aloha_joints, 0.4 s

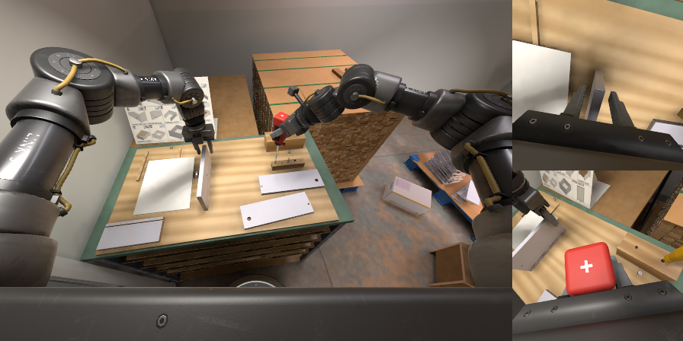R joints 89 32 -86 98 -53 -9 100, 631 -79 1102, 39 53 -75, 80 -60 0, 42. L joints 100 14 -126 66 -63 22 -30, 643 219 989, 0 -1 -100, 11 -99 1, 42. Torso joints 825. Base. Head 0 52. Camera 126 0 1513, 61 0 -79, 0 -100 0
[1.743, 0.251, -2.192, 1.148, -1.091, 0.383, -0.518, 0.38, 1.548, 0.561, -1.502, 1.719, -0.918, -0.157, 1.738, 0.38, 0.825, 0.000, 0.000, 0.000, 0.000, 0.909]

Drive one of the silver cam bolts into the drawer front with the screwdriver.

[1.715, 0.245, -2.197, 1.128, -1.074, 0.372, -0.524, 0.38, 1.547, 0.561, -1.502, 1.719, -0.917, -0.157, 1.737, 0.29, 0.825, 0.000, 0.000, -0.001, 0.000, 0.909]
